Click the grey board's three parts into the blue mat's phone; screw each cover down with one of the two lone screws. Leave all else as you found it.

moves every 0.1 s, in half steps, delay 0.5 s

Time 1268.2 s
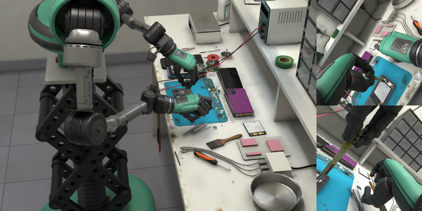C536 R538771612561579509578439511016t517525606i517568607m506544574r490541566l479539560e448723534 L524752633508599509405505530005t515462624i524443625m506442624r490457557l478458552e460719712

L502502508494510502500t501491497i499505498
L500502504498522502500t501492497
L500502502500538502500
L500504502500548502500t501491497
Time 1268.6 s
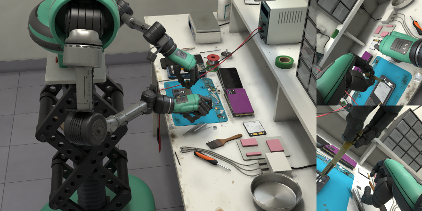C536 R538771612561579509578439511016t517525606i517568607m506544574r490541566l479539560e448723534 L524752633507599508405504530005t515462624i523442625m507442625r490457556l478458551e460719712

L500502502500554500500t502488496i499506498m500505498
L498502504500556500500t502486496i499507498m500506498
L498502504500556500500t502486495
L500504504500556502500
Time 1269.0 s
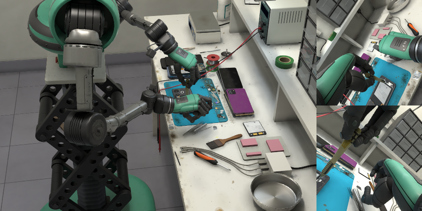C536 R538771612561579509578439511016t517525606i517568607m506544574r490541566l479539560e448723534 L524752633507600505411504545005t514462624i523443625m506442624r490457556l478458551e460715718

L502504502500556502500t501489496m500505498
L502504502500554502500t501490497i498506498
L502504504500546500500t501491497m500504498
L500504504500536500500i499505498
